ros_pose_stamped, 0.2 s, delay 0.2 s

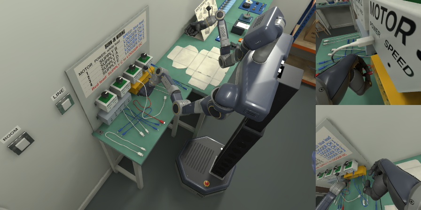R 489 -324 372, 11 87 -48, 93 -26 -26, 6, tips 17 32 106, 18 63 108, 6 43 74, -10 40 66, -21 39 60. L 636 67 78, 52 -11 -85, 0 -99 13, 0, tips 14 -36 106, 18 -55 110, 7 -45 62, -10 -43 56, -22 -42 51. Base. Camera 69 819 1216, 28 -51 -81, -86 -51 2
right_pose: {position: {x: 0.4891, y: -0.3238, z: 0.3721}, orientation: {x: -0.722, y: -0.467, z: -0.330, w: 0.391}}
right_gripper: {position: 0.0063}
right_thumb: {thumb_x: 0.0170, thumb_y: 0.0317, thumb_z: 0.1060}
right_index: {index_x: 0.0178, index_y: 0.0626, index_z: 0.1077}
right_middle: {middle_x: 0.0065, middle_y: 0.0434, middle_z: 0.0737}
right_ring: {ring_x: -0.0098, ring_y: 0.0399, ring_z: 0.0661}
right_little: {little_x: -0.0215, little_y: 0.0387, little_z: 0.0600}
left_pose: {position: {x: 0.6364, y: 0.0665, z: 0.0781}, orientation: {x: 0.961, y: 0.018, z: 0.268, w: 0.065}}
left_gripper: {position: 0.0000}
left_thumb: {thumb_x: 0.0139, thumb_y: -0.0359, thumb_z: 0.1060}
left_index: {index_x: 0.0185, index_y: -0.0547, index_z: 0.1095}
left_middle: {middle_x: 0.0068, middle_y: -0.0447, middle_z: 0.0624}
left_ring: {ring_x: -0.0098, ring_y: -0.0427, ring_z: 0.0557}
left_little: {little_x: -0.0223, little_y: -0.0416, little_z: 0.0512}
base: {forward: 0.0000, left: 0.0000, turn_left: 0.000}

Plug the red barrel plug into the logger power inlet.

right_pose: {position: {x: 0.4889, y: -0.3239, z: 0.3722}, orientation: {x: -0.722, y: -0.467, z: -0.330, w: 0.391}}
right_gripper: {position: 0.0068}
right_thumb: {thumb_x: 0.0171, thumb_y: 0.0316, thumb_z: 0.1060}
right_index: {index_x: 0.0181, index_y: 0.0630, index_z: 0.1085}
right_middle: {middle_x: 0.0064, middle_y: 0.0437, middle_z: 0.0734}
right_ring: {ring_x: -0.0099, ring_y: 0.0398, ring_z: 0.0661}
right_little: {little_x: -0.0213, little_y: 0.0386, little_z: 0.0600}
left_pose: {position: {x: 0.6390, y: 0.0645, z: 0.0818}, orientation: {x: 0.953, y: 0.044, z: 0.295, w: 0.057}}
left_thumb: {thumb_x: 0.0208, thumb_y: -0.0595, thumb_z: 0.0897}
left_index: {index_x: 0.0250, index_y: -0.0305, index_z: 0.0885}
left_middle: {middle_x: 0.0068, middle_y: -0.0446, middle_z: 0.0630}
left_ring: {ring_x: -0.0103, ring_y: -0.0422, ring_z: 0.0562}
left_little: {little_x: -0.0220, little_y: -0.0416, little_z: 0.0514}
